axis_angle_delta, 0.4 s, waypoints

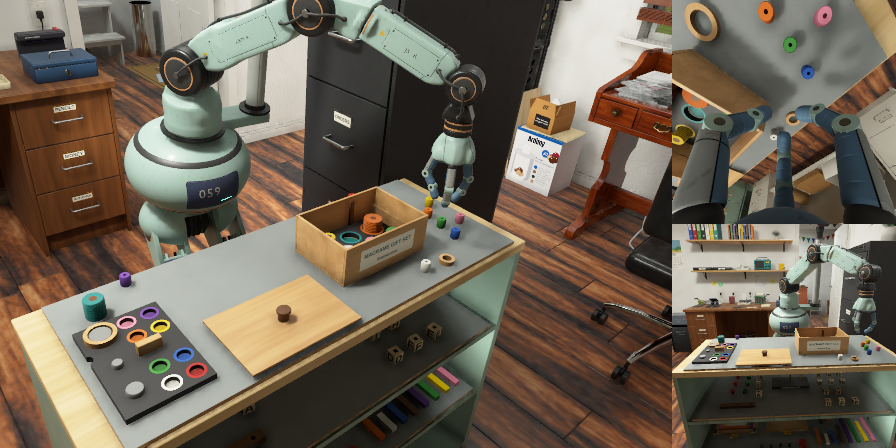R 544 333 931, 3 -3 -100, 97 25 2, 31, tips 0 -24 146, 20 12 146, -20 12 146. Base. Camera 1259 -538 1506, -67 53 -52, 59 81 6

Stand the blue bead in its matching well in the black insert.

position: 0.7 5.1 -5.4; rotation: 0.87 0.48 0.10 2.2; gripper: 3.3; thumb: 0.0 -0.1 0.0; index: 0.1 0.0 0.0; middle: -0.1 0.0 0.0
base: 0.0 0.0 0.0
